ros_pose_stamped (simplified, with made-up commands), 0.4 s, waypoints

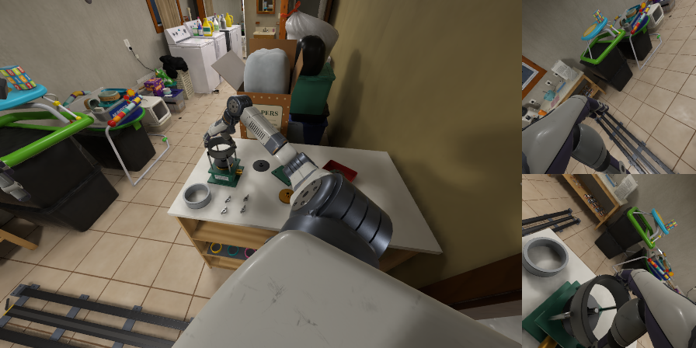R 577 -516 190, 7 -14 -99, 89 46 0, 96, tips 16 -15 121, 22 113 120, 4 111 124, -12 106 122, -28 103 103. L 625 -5 405, 0 0 -100, -100 0 0, 96, tips 15 12 123, 21 -106 124, 4 -106 125, -13 -107 122, -28 -104 102. Base. Head -58 46. Camera 93 -69 660, 37 -60 -72, -85 -52 0
right_pose: {position: {x: 0.5767, y: -0.5155, z: 0.1902}, orientation: {x: 0.516, y: 0.853, z: -0.041, w: 0.068}}
right_gripper: {position: 0.0960}
right_thumb: {thumb_x: 0.0164, thumb_y: -0.0151, thumb_z: 0.1214}
right_index: {index_x: 0.0215, index_y: 0.1128, index_z: 0.1197}
right_middle: {middle_x: 0.0044, middle_y: 0.1109, middle_z: 0.1244}
right_ring: {ring_x: -0.0121, ring_y: 0.1060, ring_z: 0.1217}
right_little: {little_x: -0.0284, little_y: 0.1027, little_z: 0.1030}
left_pose: {position: {x: 0.6253, y: -0.0054, z: 0.4050}, orientation: {x: 0.707, y: -0.707, z: 0.000, w: 0.000}}
left_gripper: {position: 0.0960}
left_thumb: {thumb_x: 0.0151, thumb_y: 0.0120, thumb_z: 0.1231}
left_index: {index_x: 0.0211, index_y: -0.1057, index_z: 0.1242}
left_middle: {middle_x: 0.0040, middle_y: -0.1062, middle_z: 0.1253}
left_ring: {ring_x: -0.0125, ring_y: -0.1069, ring_z: 0.1215}
left_little: {little_x: -0.0281, little_y: -0.1044, little_z: 0.1022}
base: {forward: 0.0000, left: 0.0000, turn_left: 0.000}
head: {pan: -1.020, tilt: 0.798}

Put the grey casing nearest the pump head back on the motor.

right_pose: {position: {x: 0.5769, y: -0.5160, z: 0.1821}, orientation: {x: 0.516, y: 0.853, z: -0.041, w: 0.069}}
right_gripper: {position: 0.0956}
right_thumb: {thumb_x: 0.0116, thumb_y: 0.0012, thumb_z: 0.1234}
right_index: {index_x: 0.0208, index_y: 0.0918, index_z: 0.1257}
right_middle: {middle_x: 0.0052, middle_y: 0.0920, middle_z: 0.1264}
right_ring: {ring_x: -0.0111, ring_y: 0.0983, ring_z: 0.1236}
left_pose: {position: {x: 0.6250, y: -0.0052, z: 0.4051}, orientation: {x: 0.707, y: -0.707, z: 0.000, w: 0.000}}
base: {forward: -0.0001, left: 0.0000, turn_left: 0.000}
